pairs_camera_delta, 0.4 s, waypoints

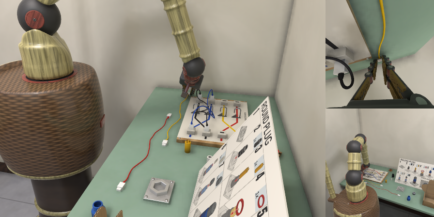R 124 -82 1291, 2 27 96, -94 -33 12, 15. Camera 531, 0 -89 -45

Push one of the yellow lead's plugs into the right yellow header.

position x=+0 y=-18 z=-10 rotation rx=-1.6 ry=+1.2 rz=+1.1 grip=-15
